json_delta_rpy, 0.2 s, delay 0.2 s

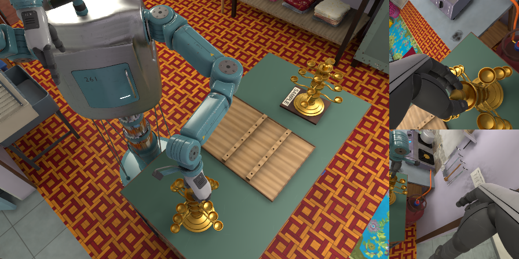R 287 -30 1455, 0 0 -100, 100 0 0, 72, tips 15 -12 123, 15 105 124, 6 43 74. L 544 251 1100, -30 -23 -93, -73 -58 37, 20, tips 16 -29 124, 24 -63 125, 7 -65 125. Base. Camera 865 263 1939, -54 3 -84, 15 99 -7

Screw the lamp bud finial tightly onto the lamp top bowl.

{"left": {"position": {"x": -0.7, "y": -1.0, "z": 0.0}, "rotation": {"roll": 0.1, "pitch": 0.4, "yaw": -23.2}, "grip": 0.06, "thumb": {"thumb_x": 0.7, "thumb_y": -2.2, "thumb_z": -0.5}, "index": {"index_x": 0.2, "index_y": 1.0, "index_z": 0.0}}}
